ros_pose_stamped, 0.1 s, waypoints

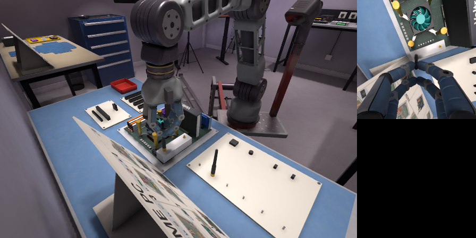R 791 -343 140, 0 0 -100, -51 86 0, 2, tips 19 -9 146, 18 9 147, -18 5 145, -18 -6 145. Base. Camera 1157 -263 439, -81 -9 -59, -11 99 -1
pose: {position: {x: 0.7907, y: -0.3429, z: 0.1402}, orientation: {x: -0.264, y: 0.965, z: 0.001, w: 0.001}}
gripper: {position: 0.0019}
thumb: {thumb_x: 0.0186, thumb_y: -0.0091, thumb_z: 0.1465}
index: {index_x: 0.0184, index_y: 0.0088, index_z: 0.1465}
middle: {middle_x: -0.0184, middle_y: 0.0054, middle_z: 0.1455}
ring: {ring_x: -0.0184, ring_y: -0.0056, ring_z: 0.1454}
base: {forward: 0.0000, left: 0.0000, turn_left: 0.000}

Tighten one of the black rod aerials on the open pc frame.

pose: {position: {x: 0.7928, y: -0.3539, z: 0.1404}, orientation: {x: 0.062, y: 0.998, z: 0.000, w: 0.002}}
gripper: {position: 0.0002}
thumb: {thumb_x: 0.0186, thumb_y: 0.0041, thumb_z: 0.1402}
index: {index_x: 0.0184, index_y: -0.0119, index_z: 0.1361}
middle: {middle_x: -0.0184, middle_y: -0.0102, middle_z: 0.1370}
ring: {ring_x: -0.0184, ring_y: 0.0114, ring_z: 0.1363}
base: {forward: 0.0001, left: 0.0002, turn_left: 0.000}
